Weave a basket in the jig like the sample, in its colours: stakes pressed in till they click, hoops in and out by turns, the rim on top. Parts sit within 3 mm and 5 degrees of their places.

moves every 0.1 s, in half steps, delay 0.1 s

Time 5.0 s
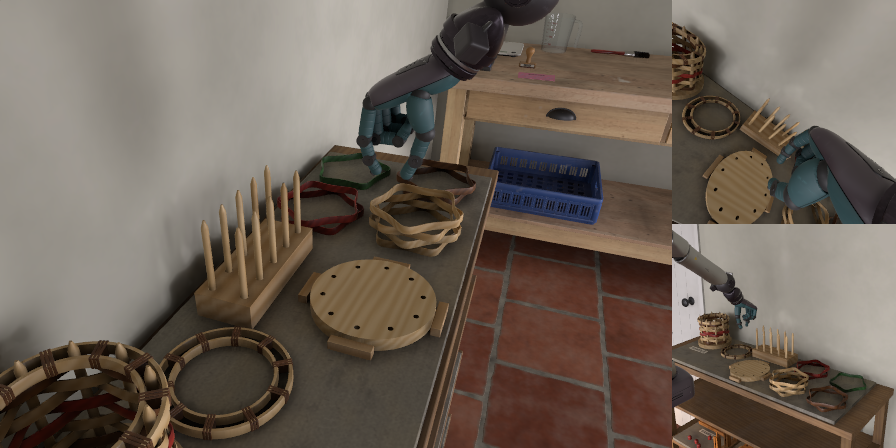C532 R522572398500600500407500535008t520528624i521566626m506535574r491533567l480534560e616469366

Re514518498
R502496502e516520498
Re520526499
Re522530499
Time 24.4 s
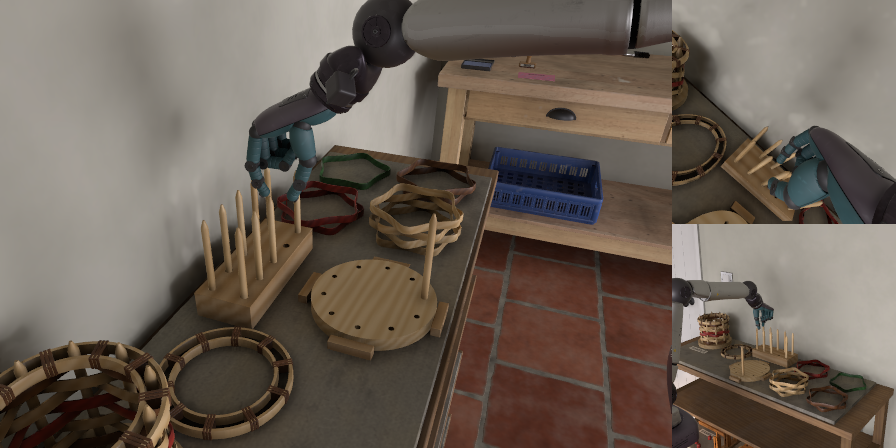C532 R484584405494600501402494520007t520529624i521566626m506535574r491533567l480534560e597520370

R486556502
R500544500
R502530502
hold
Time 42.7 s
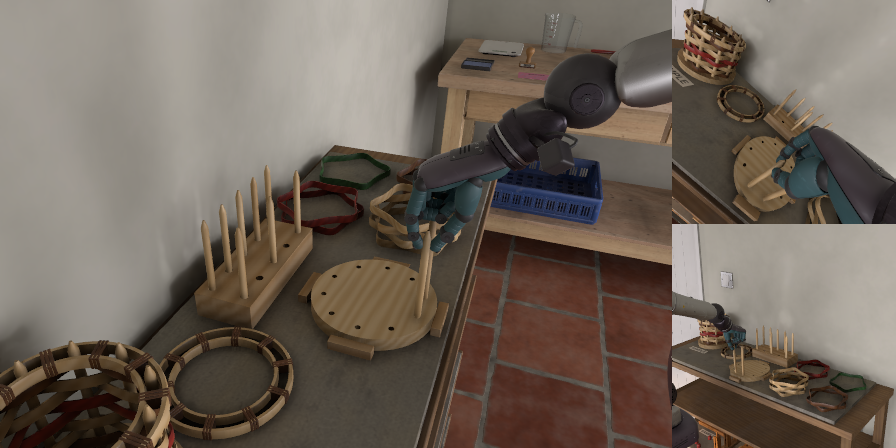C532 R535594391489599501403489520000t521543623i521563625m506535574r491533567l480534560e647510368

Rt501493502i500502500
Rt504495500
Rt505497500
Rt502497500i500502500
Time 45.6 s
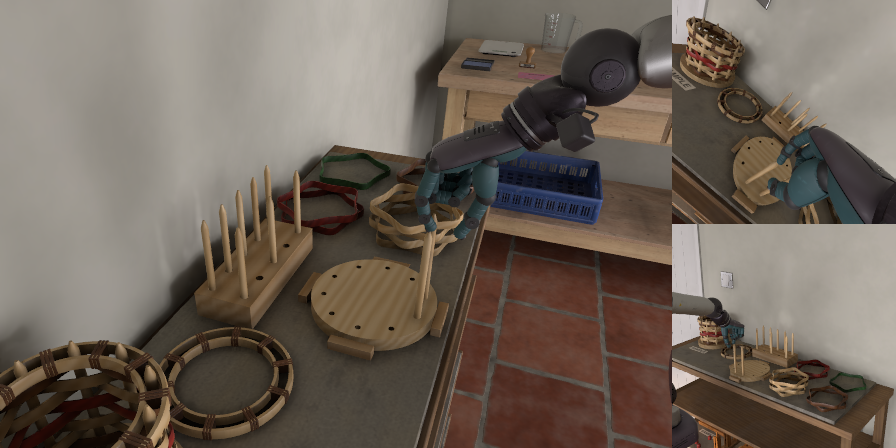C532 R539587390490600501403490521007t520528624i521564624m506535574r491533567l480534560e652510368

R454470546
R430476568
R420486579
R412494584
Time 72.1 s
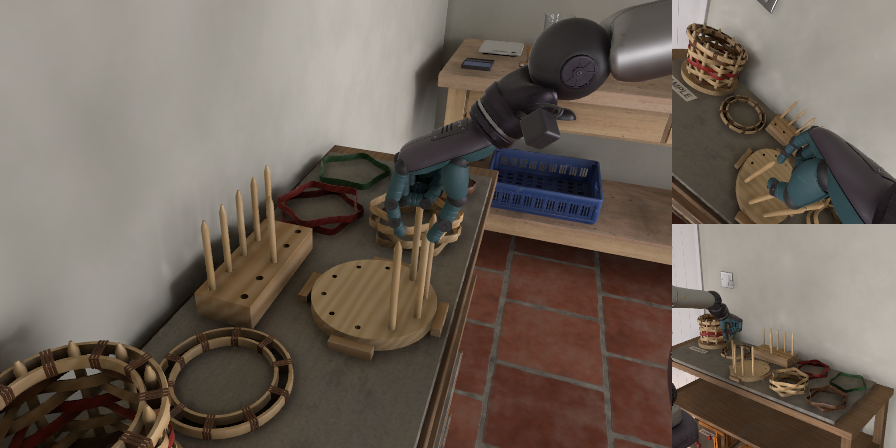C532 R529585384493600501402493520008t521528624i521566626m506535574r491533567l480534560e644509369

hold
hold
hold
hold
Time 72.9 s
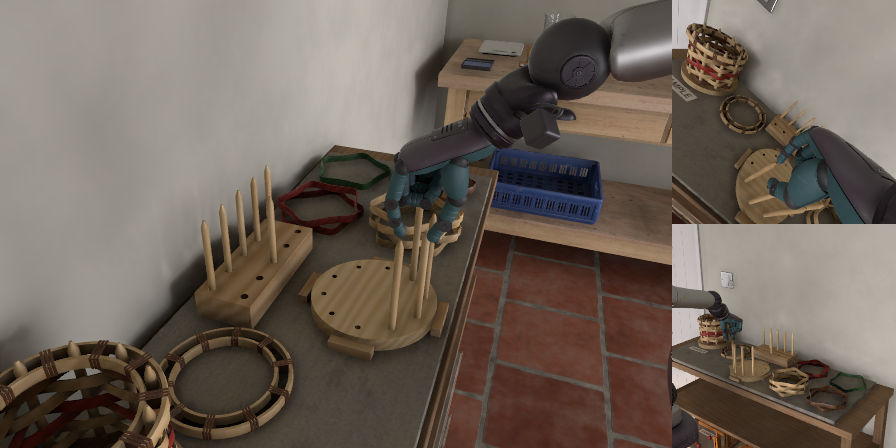C532 R529585384493600501402493520008t521528624i521566626m506535574r491533567l480534560e644509369

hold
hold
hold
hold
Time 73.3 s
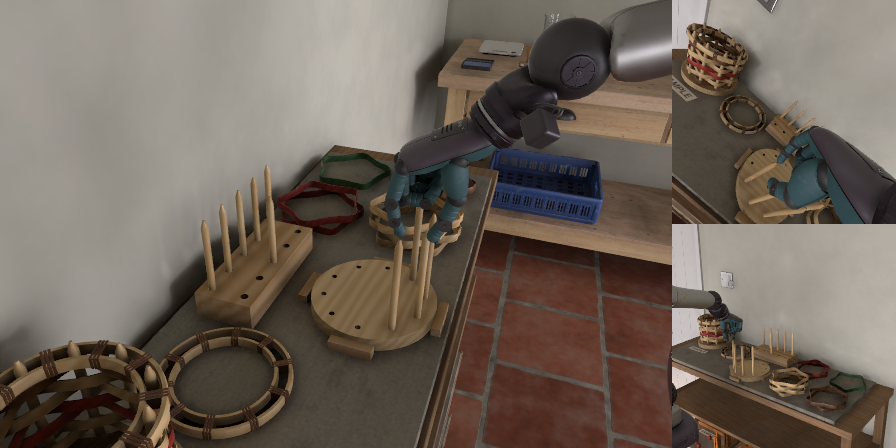C532 R529585384493600501402493520008t521528624i521566626m506535574r491533567l480534560e644509369

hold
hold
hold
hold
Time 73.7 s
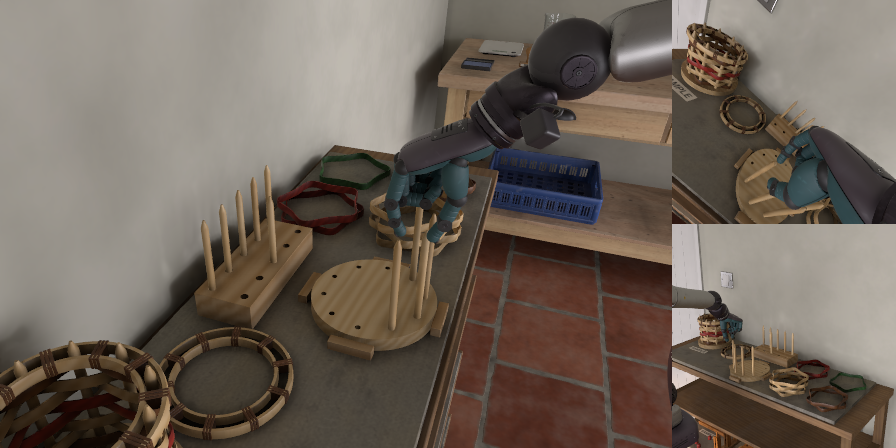C532 R529585384493600501402493520008t521528624i521566626m506535574r491533567l480534560e644509369

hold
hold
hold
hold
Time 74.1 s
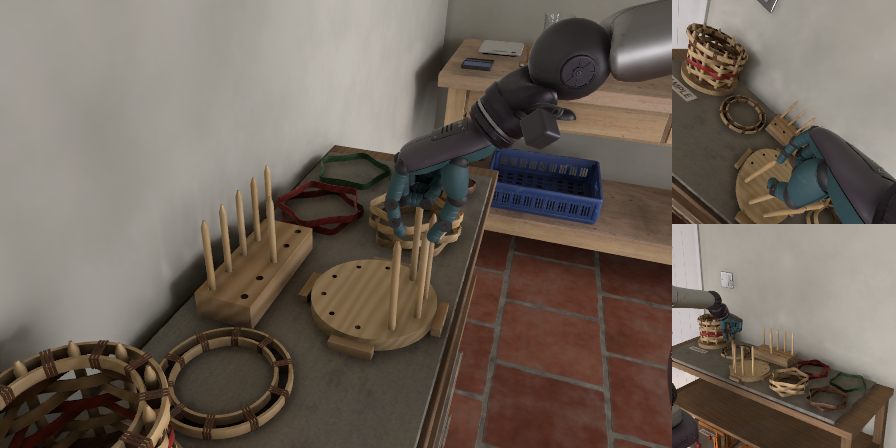C532 R529585384493600501402493520008t521528624i521566626m506535574r491533567l480534560e644509369

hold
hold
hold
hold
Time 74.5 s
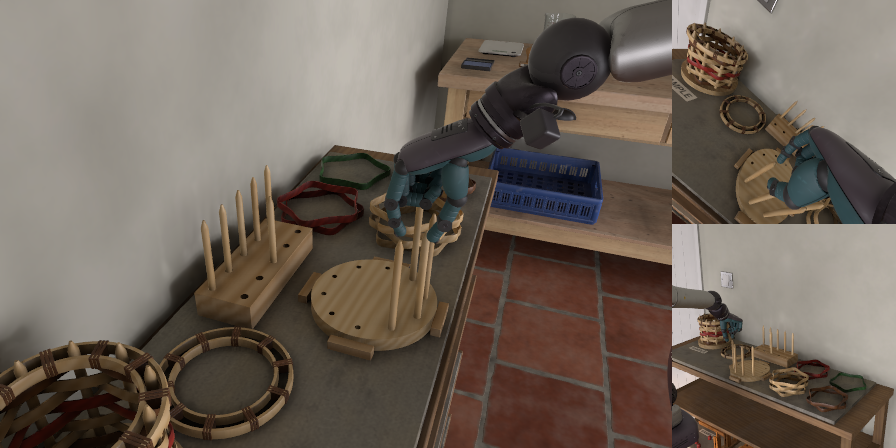C532 R529585384493600501402493520008t521528624i521566626m506535574r491533567l480534560e644509369

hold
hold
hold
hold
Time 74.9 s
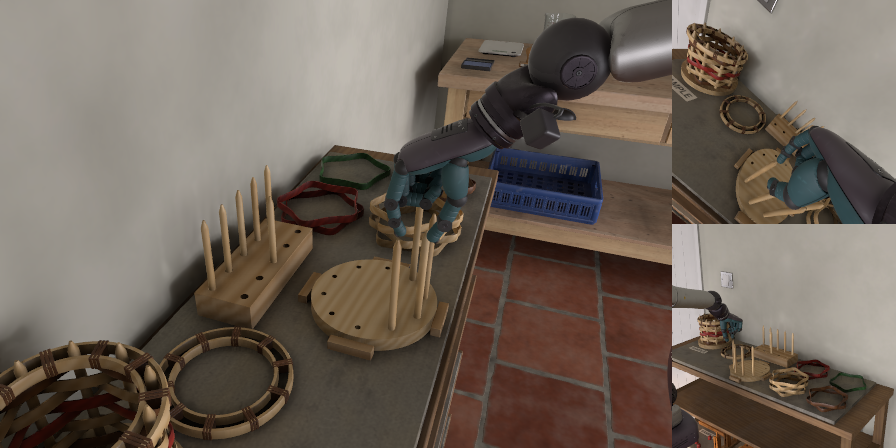C532 R529585384493600501402493520008t521528624i521566626m506535574r491533567l480534560e644509369

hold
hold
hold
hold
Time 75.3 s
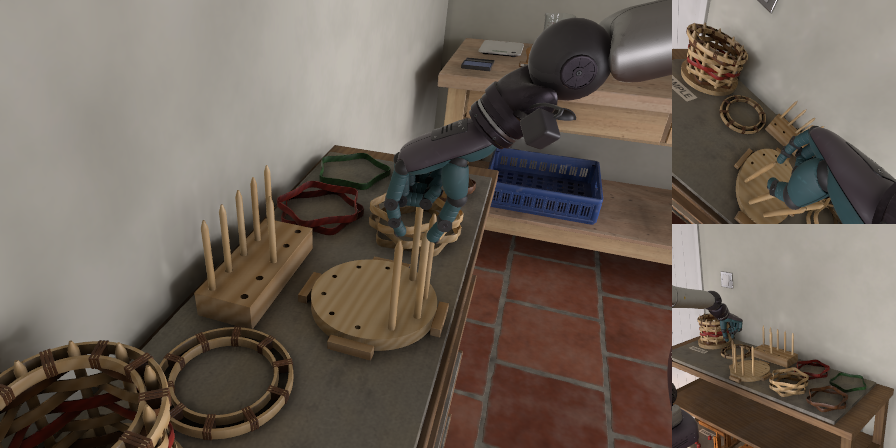C532 R529585384493600501402493520008t521528624i521566626m506535574r491533567l480534560e644509369

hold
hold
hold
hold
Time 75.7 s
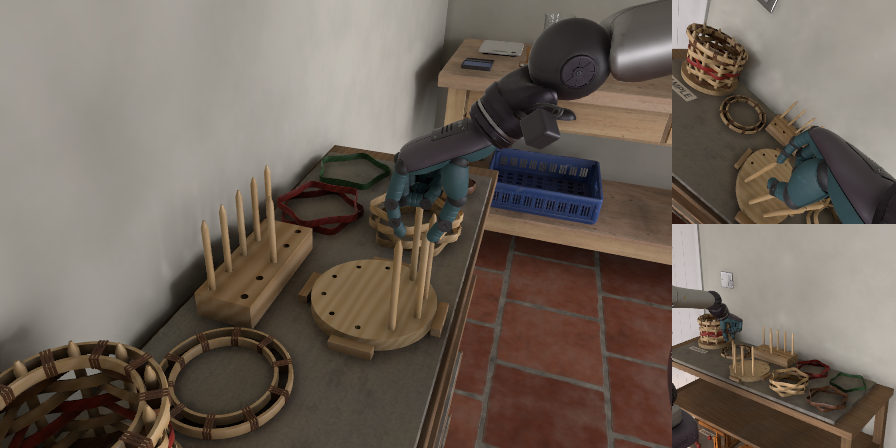C532 R529585384493600501402493520008t521528624i521566626m506535574r491533567l480534560e644509369

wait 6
R502500502
R504502501
R504506501
R504514501
R504522501
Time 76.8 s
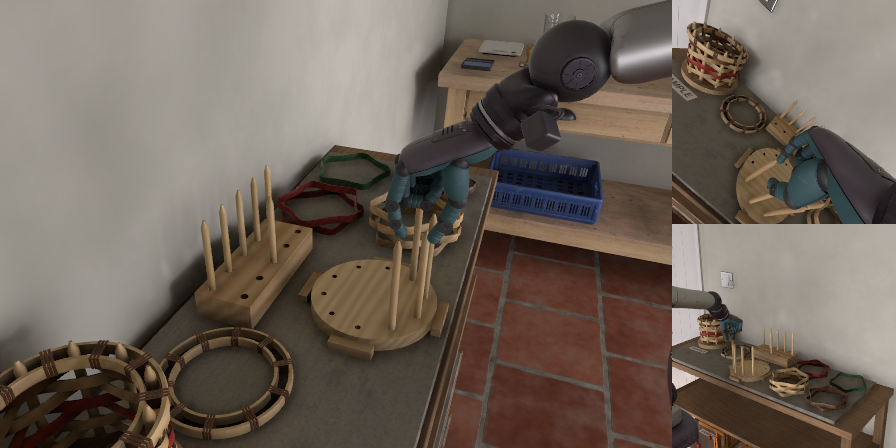C532 R529586384493600501402493520008t521528624i521566626m506535574r491533567l480534560e644509369

R504528499
R508534499
R506534499
R506532501
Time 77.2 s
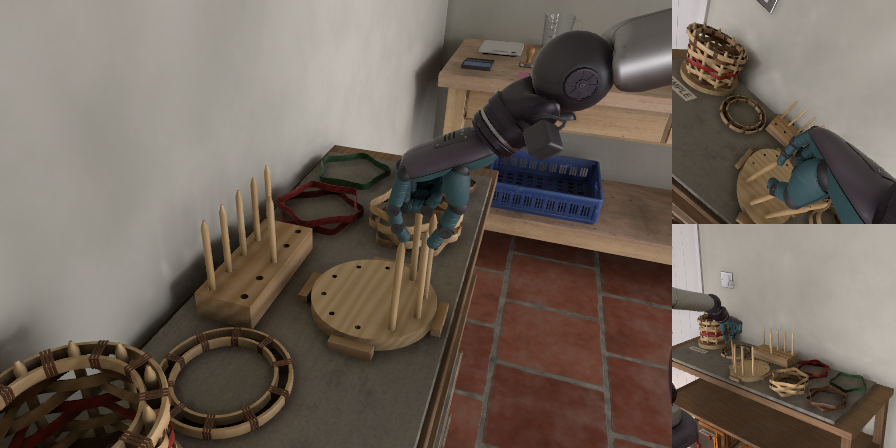C532 R529587384490600501403490520007t521528624i521564624m506535574r491533567l480534560e644509369

Ri500501501
R506532499501500492500
hold
Ri500500501
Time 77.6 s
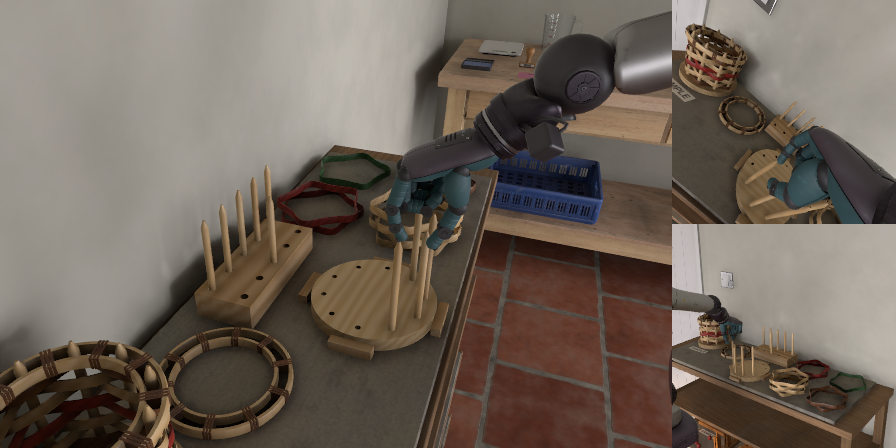C532 R529587384489599501403489521007t521528624i521565624m506535574r491533567l480534560e644509369

hold
R506520499
R506498499
R491484509
R463474527i500499500
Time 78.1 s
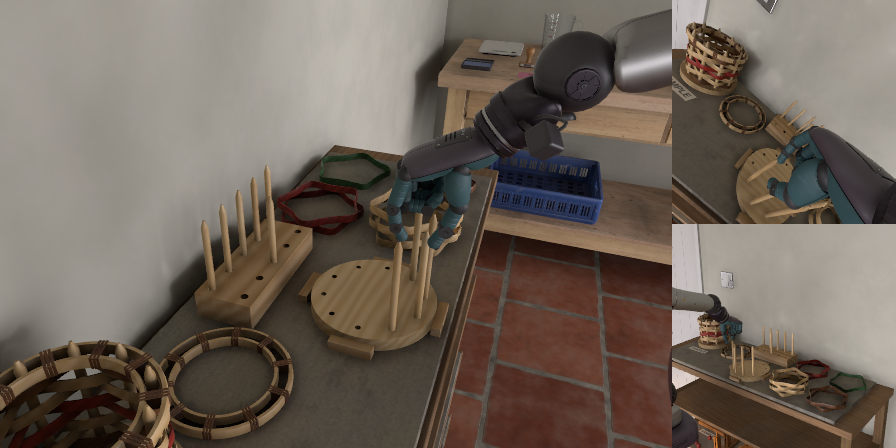C532 R530587384491600501403491521008t521528624i521566625m506535574r491533567l480534560e645510369

R432470547
R411480560
R402490567
R400496568e382516491
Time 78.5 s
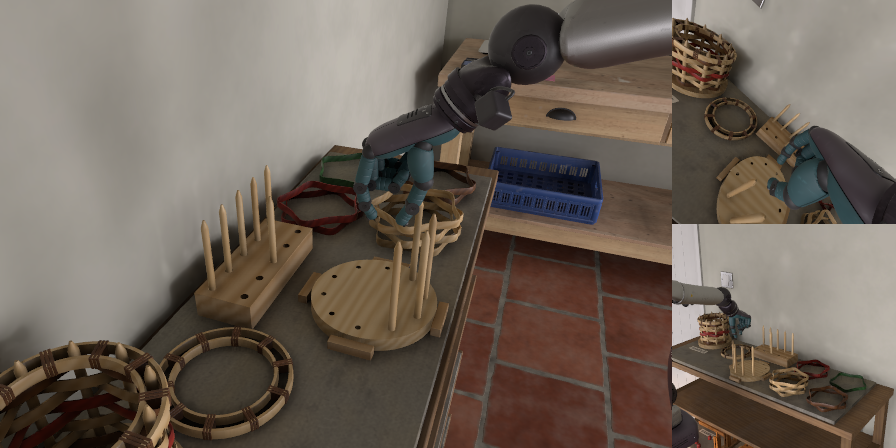C532 R516583393494600502402493520007t521528624i521565625m506535574r491533567l480534560e629510367

R400496570
R400496570
R400498570
R400500570
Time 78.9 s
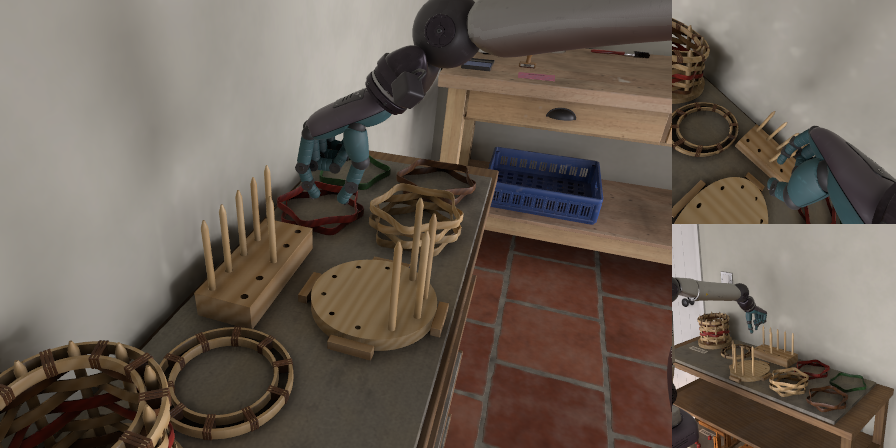C532 R498582405494600502402494520007t521528624i521565625m506535574r491533567l480534560e609515368

R409510562
R424528554
R449548539
R473560522
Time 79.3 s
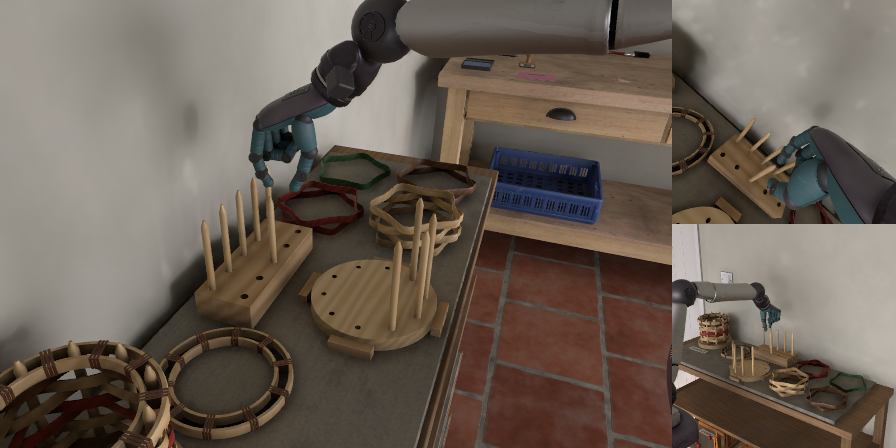C532 R485585414494600501402494520007t521528624i521565625m506535574r491533567l480534560e596521372

R491558507
R500544502
R504530499
hold
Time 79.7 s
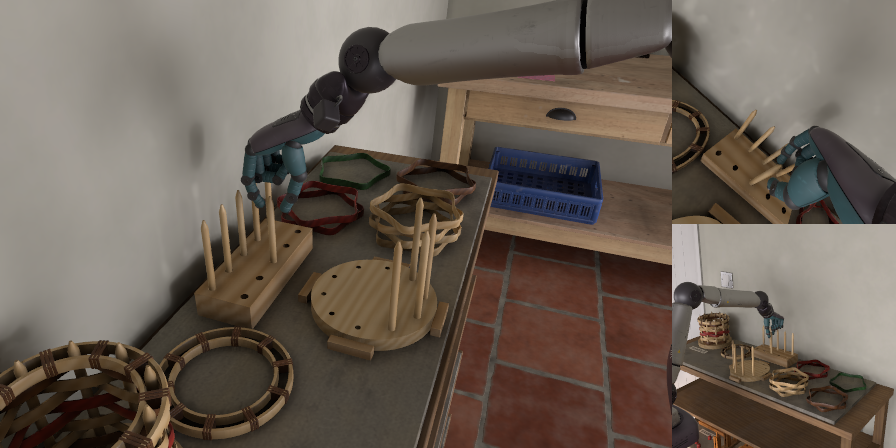C532 R483595416493600502402493520007t521528624i521565625m506535574r491533567l480534560e591524375

hold
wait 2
Rt498503500i501498500
hold
Rt499504500i501498500
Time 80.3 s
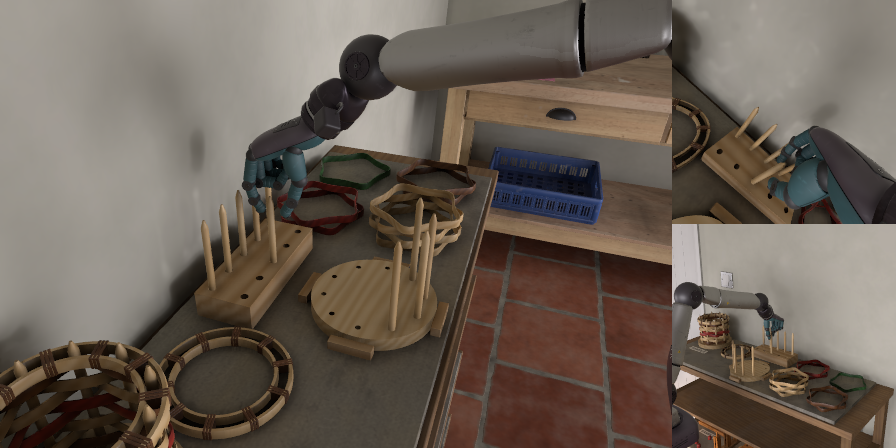C532 R483596416493600502402493521005t520529624i521564625m506535574r491533567l480534560e591524375

Rt500504500i501498500
Rt501504500i500498500
Rt501504500i500498500
Rt501505500i500497500
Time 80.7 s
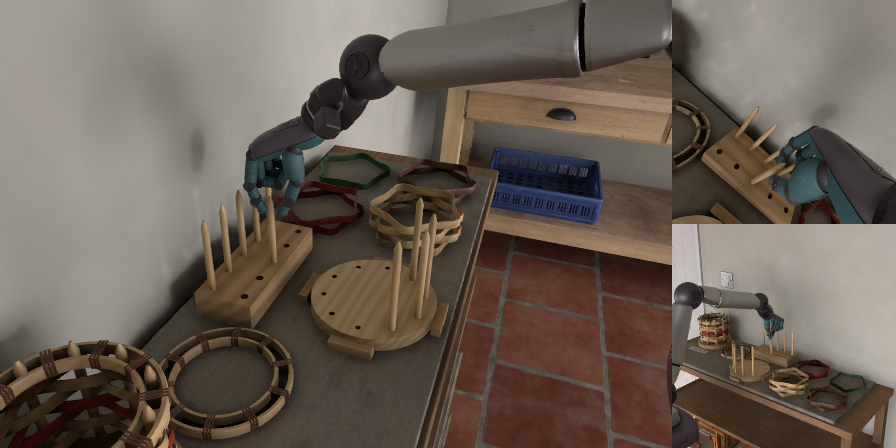C532 R483596416493600502402493521000t520535625i522561625m506535574r491533567l480534560e591524375

Rt501505500
Rt501506499i500497499
Rt501507498i499496499
Rt501508498
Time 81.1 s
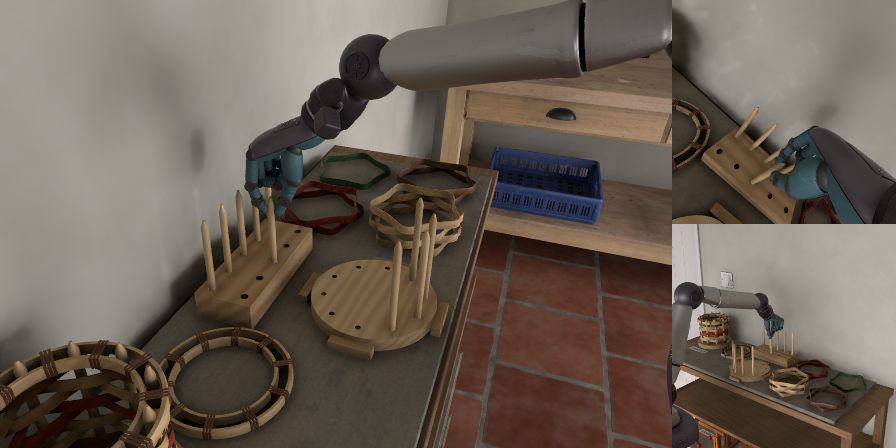C532 R483596416493600502402493521000t520538625i522560625m506535574r491533567l480534560e591524375

Rt501508498
Rt501508498
hold
R502488502
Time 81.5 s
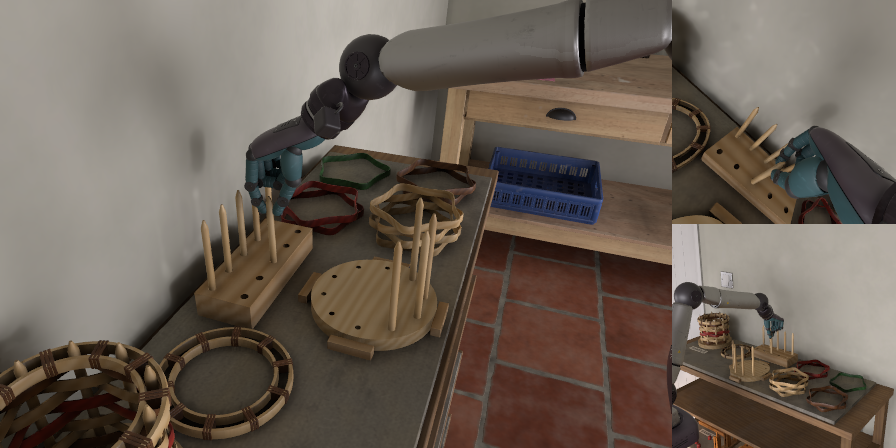C532 R483596416493600502402493521000t521541624i521561626m506535574r491533567l480534560e591524375

R502470502
R502446502
R502428500
R516428502
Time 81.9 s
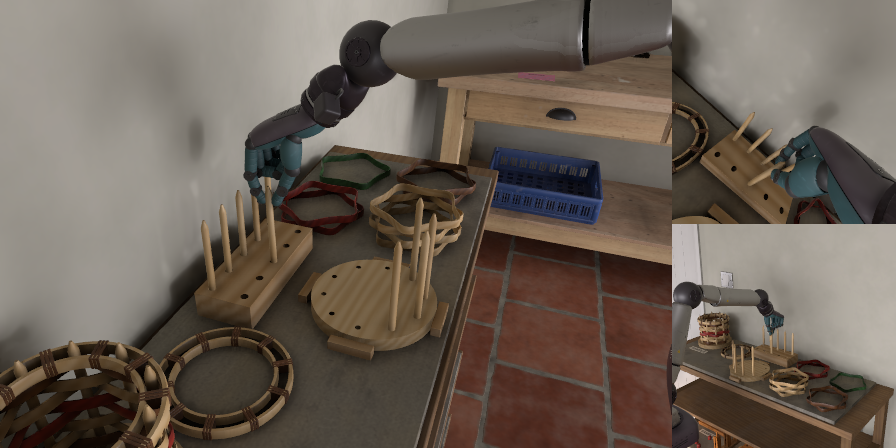C532 R483590416493600502402493521000t521541624i521561626m506535574r491533567l480534560e592523375

R545444506
R576466512
R601486515
R613498515
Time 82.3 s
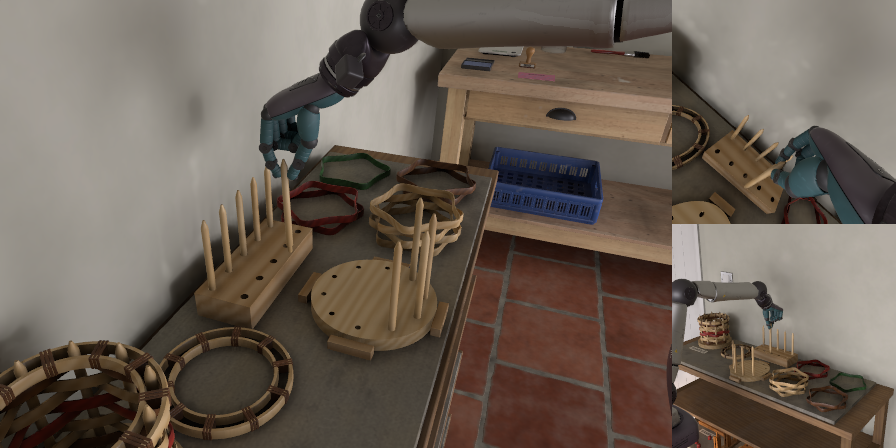C532 R491582417493600502402493521000t521541624i521561626m506535574r491533567l480534560e598520374

R617506517
R619510516
R617516517
R601522515
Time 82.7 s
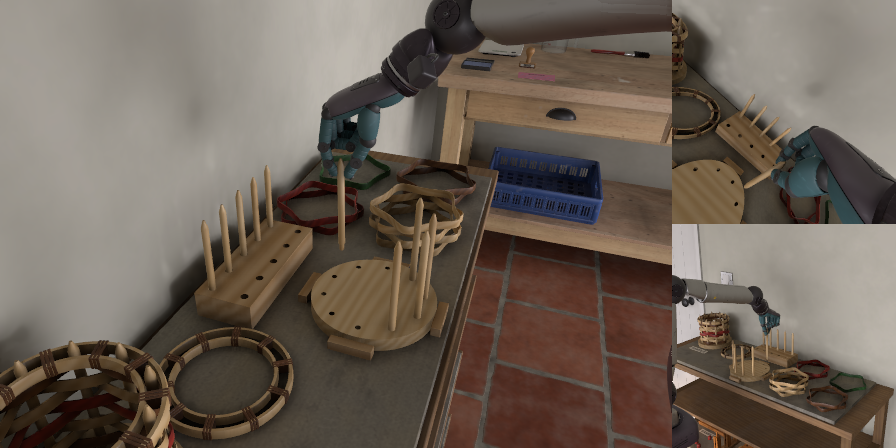C532 R510583420493600502402493521000t521541624i521561626m506535574r491533567l480534560e614513373

R574532510
R545530506
R523520503
hold
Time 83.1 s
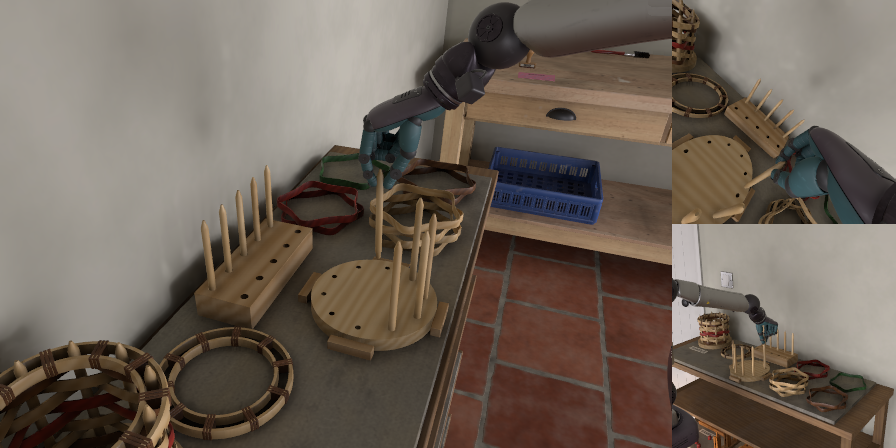C532 R522588421493600502402493521000t521541624i521561626m506535574r491533567l480534560e624511372

hold
hold
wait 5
R510502497500500502500
R518506496501500506500
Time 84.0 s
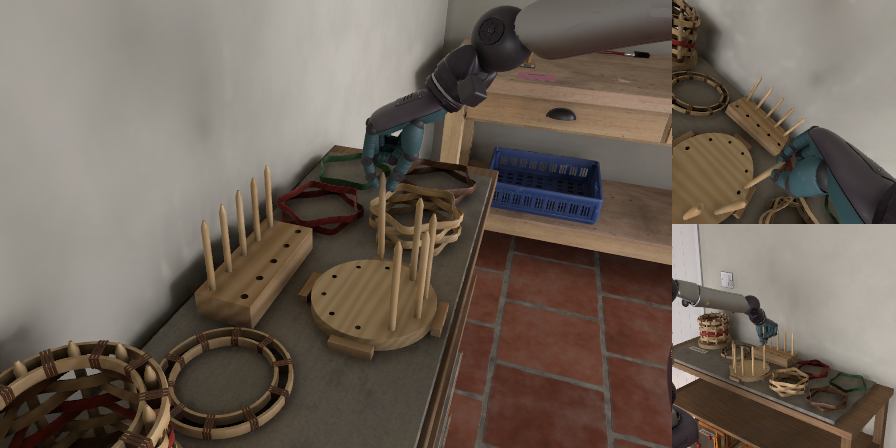C532 R523588421493600502402493520000t521541624i521561626m506535574r491533567l480534560e624511372

R523508493499500508500
R525508493499500508500
R517506494
hold
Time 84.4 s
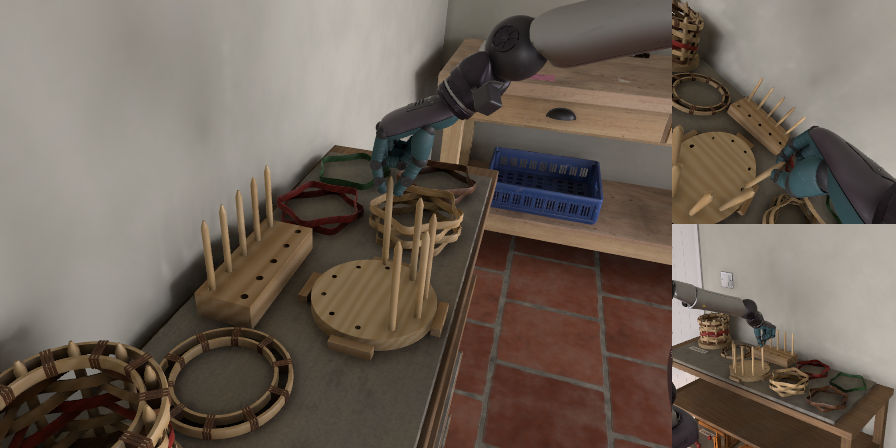C532 R526590420489599501403489521000t521541624i521561626m506535574r491533567l480534560e627510371

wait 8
R504498499
R504500499
R504502499
R504504499
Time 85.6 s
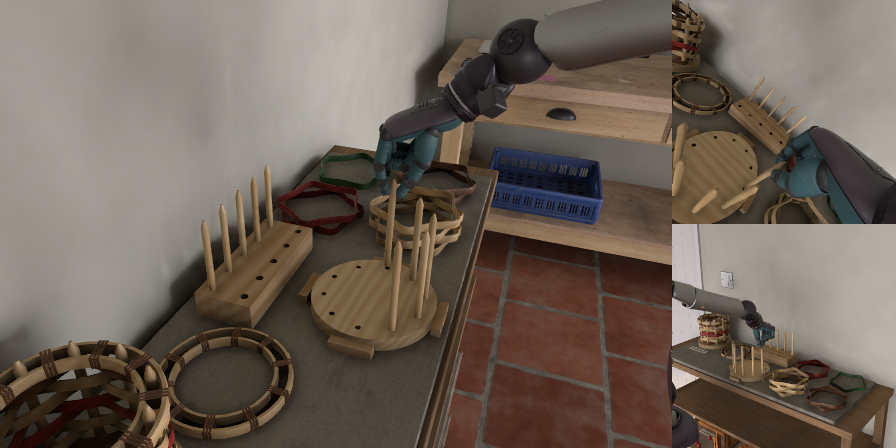C532 R527590420489599501403489521000t521541624i521561626m506535574r491533567l480534560e629510371

R504506499
R502506500
R502508500
R502510500
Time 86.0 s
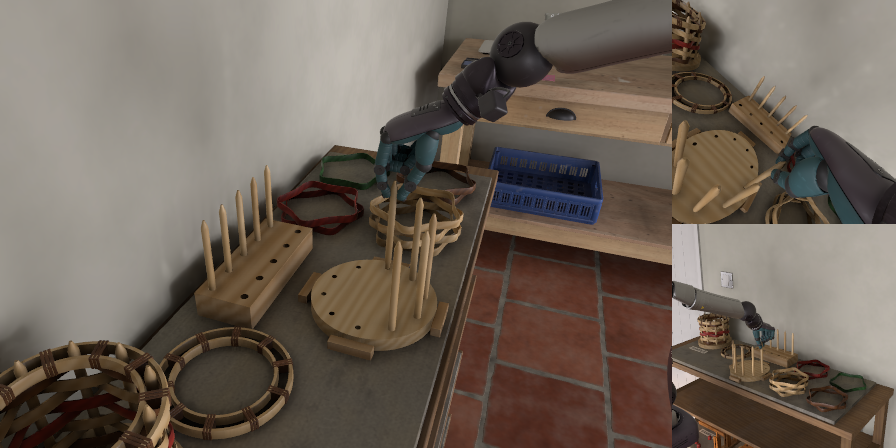C532 R527591420489599501403489521000t521541624i521561626m506535574r491533567l480534560e628510371

R502512500
R502510500
hold
hold
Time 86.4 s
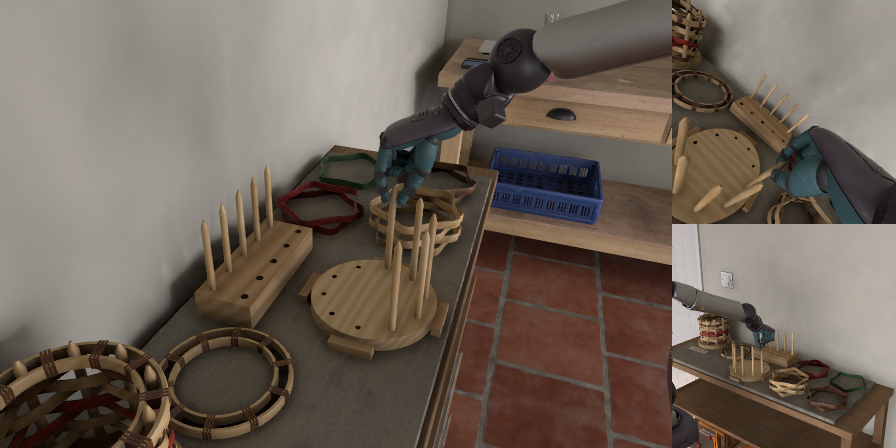C532 R527593420489599501403489521000t521541624i521561626m506535574r491533567l480534560e628510371

hold
Rt502496500i500502500
Rt505498499
Rt506498499
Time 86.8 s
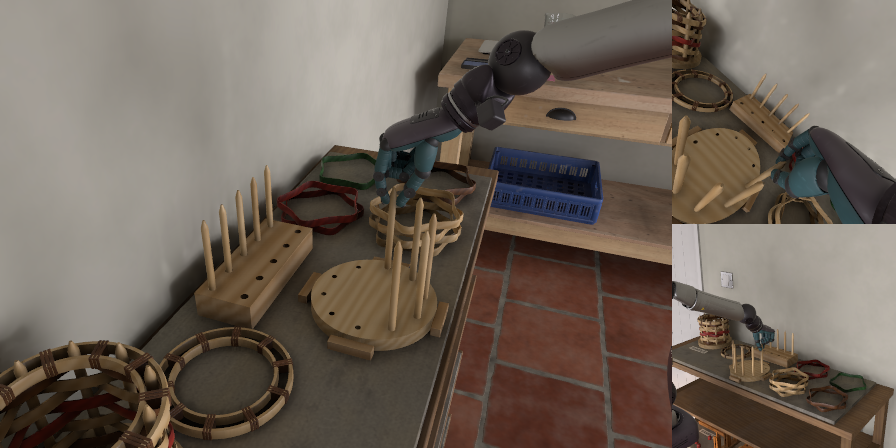C532 R527593420489599501403489521000t521540624i521562626m506535574r491533567l480534560e627510371

Rt503496500i500502500
Rt498495501
Rt495495501i500502500
Rt495495501
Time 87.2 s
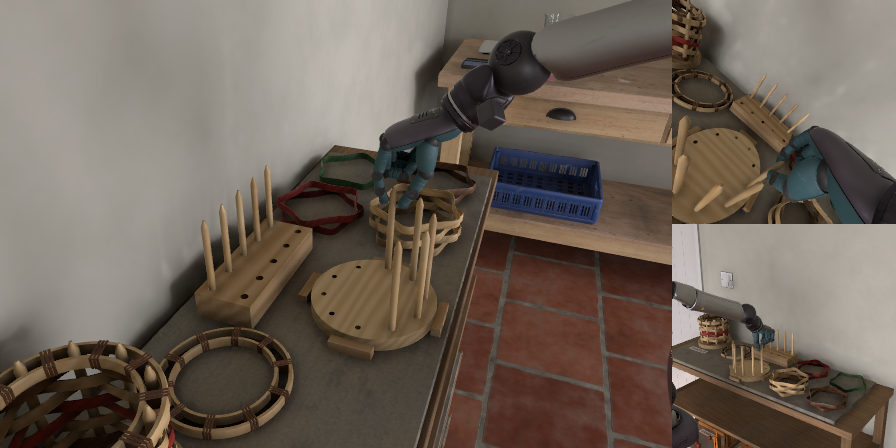C532 R527593420489599501403489521000t526536624i521564626m506535574r491533567l480534560e627510371

Rt497496500
Rt499496500
Rt499497500
hold
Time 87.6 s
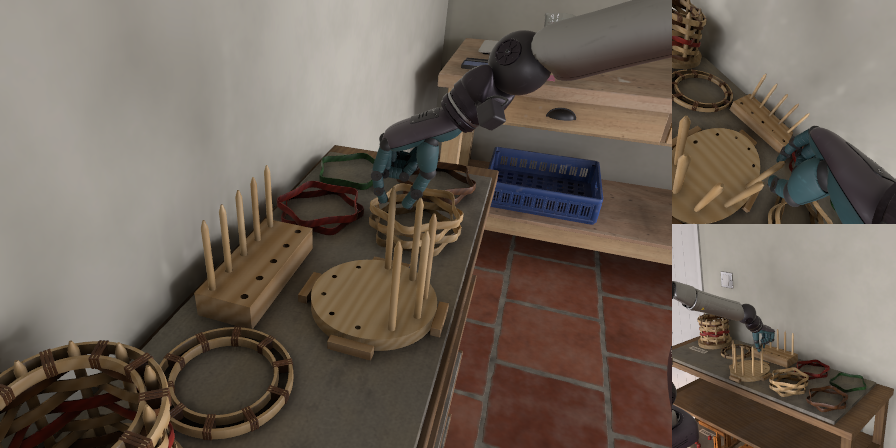C532 R527593420489599501403489521005t521530625i521566626m506535574r491533567l480534560e627510371

hold
R502480502t500499500
R504460499
R512450496499500496500
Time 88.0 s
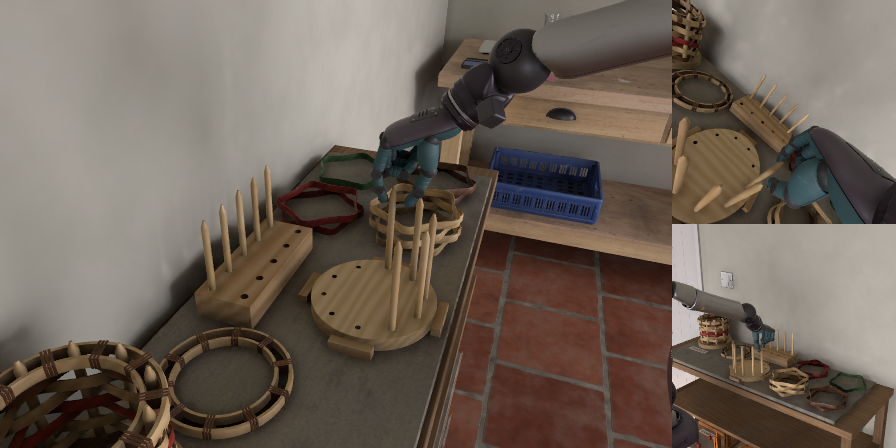C532 R527592420489599501403489521007t520528625i521566626m506535574r491533567l480534560e628510371

R521454493501500492500
R522472495501500492500
R516490496
R510508497
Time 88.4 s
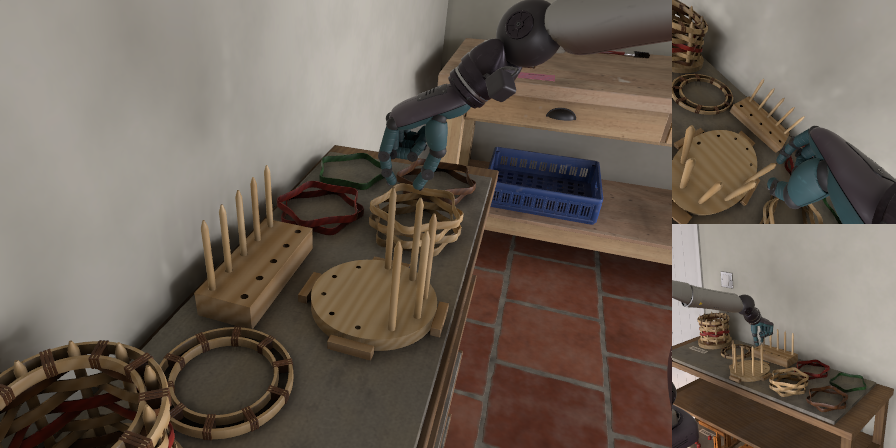C532 R529585419492600502402492521007t520528625i521566626m506535574r491533567l480534560e632510370

R508522499
R506530499
R506534499i499501500
R506532499i499502500
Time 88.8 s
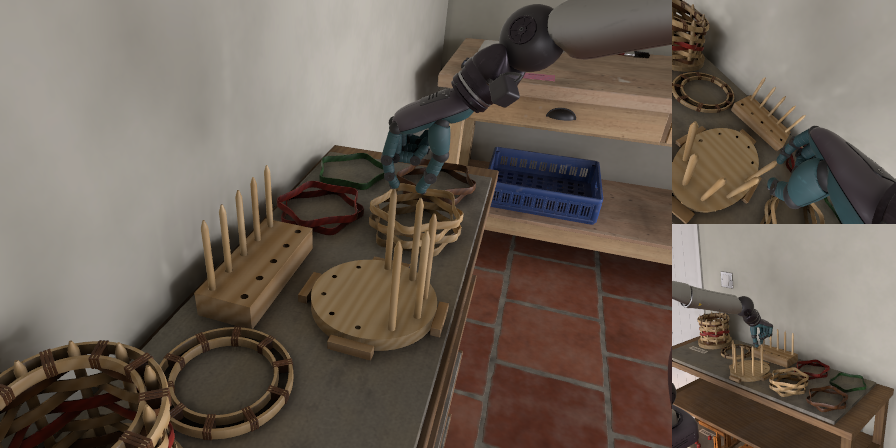C532 R530587419491600502403491521007t520528625i521565625m506535574r491533567l480534560e632510370

R506532499i499503501
Ri500501501
Ri500498500
Ri501498500
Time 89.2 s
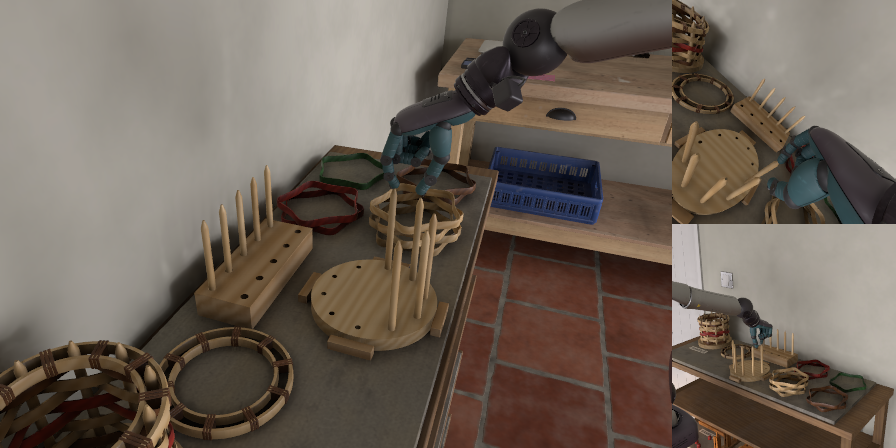C532 R530587418489599502403489521007t520528625i521565624m506535574r491533567l480534560e632509370

Ri501498500
R504518501i501498500
R506498499
R488482504
R455472510i499498500
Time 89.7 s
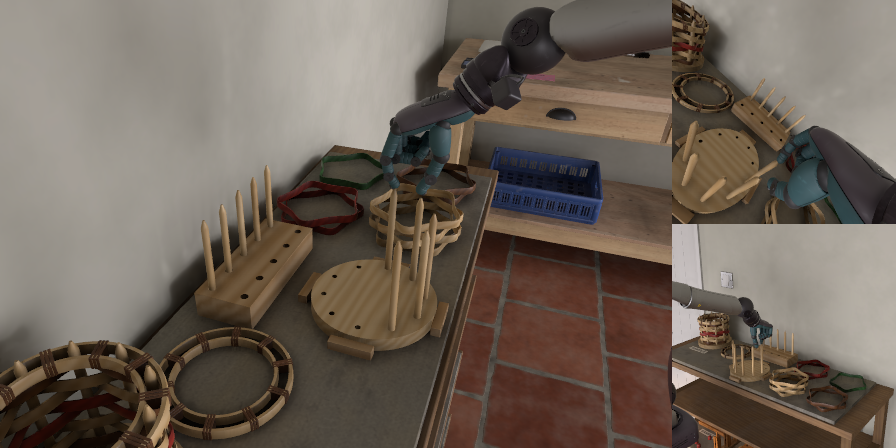C532 R530587418491600502403491521007t520528625i522565624m506535574r491533567l480534560e632510370

R420470519i499498500e425510512
R396480522i499500501
R386490525
R382494526500500500500i500502501
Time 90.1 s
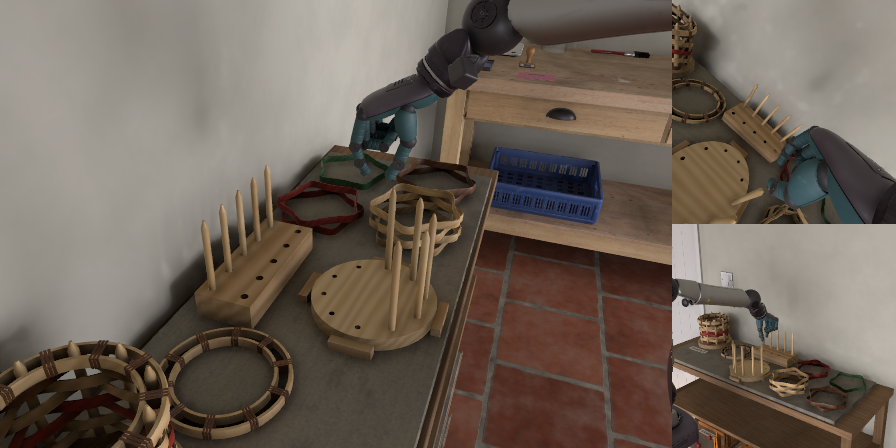C532 R517583421493600502402493520006t520528625i521563624m506535574r491533567l480534560e622511372

R382496526i500502501
R382498526
R384498525
R384500525
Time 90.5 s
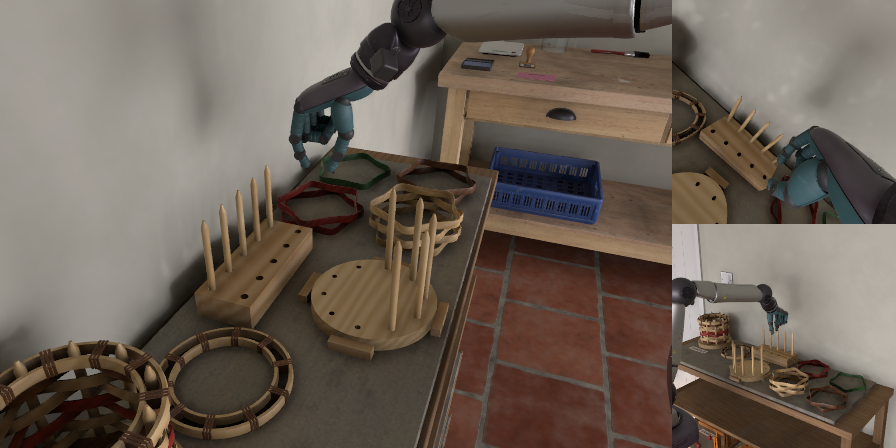C532 R496582426494600501402494520007t520528625i521566626m506535574r491533567l480534560e603517376

R394510524
R410530520
R437548514
R467560508
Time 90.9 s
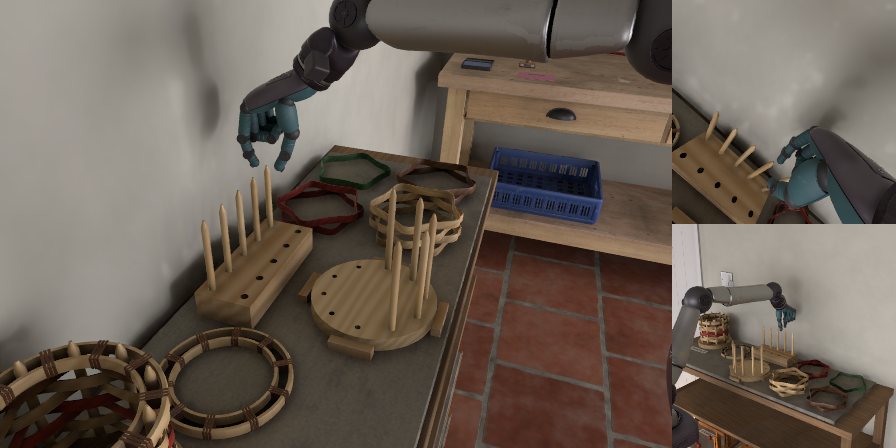C532 R478586430494600502402494520007t520528625i521566626m506535574r491533567l480534560e587528382

R488556504
R500544500
R502528500
R502516500
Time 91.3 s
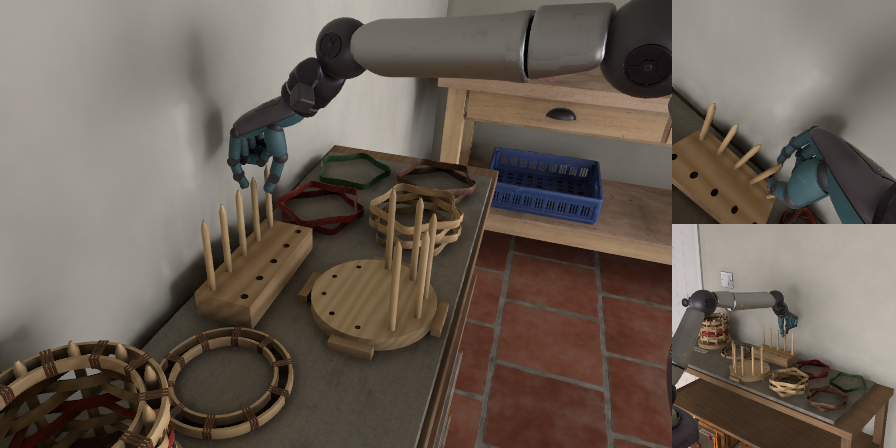C532 R475595431493600502402493520007t520528625i521566626m506535574r491533567l480534560e582532384

hold
hold
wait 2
Rt499504500i501497500
hold
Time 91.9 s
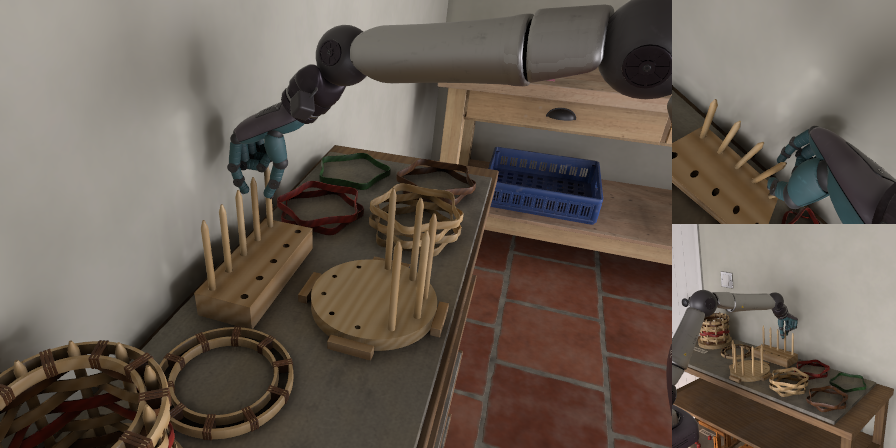C532 R475596431493600502402493520007t520528625i521566626m506535574r491533567l480534560e582532384

Rt499504500i501496499
Rt500505500i500496499
Rt500505500i500496499
Rt501506499
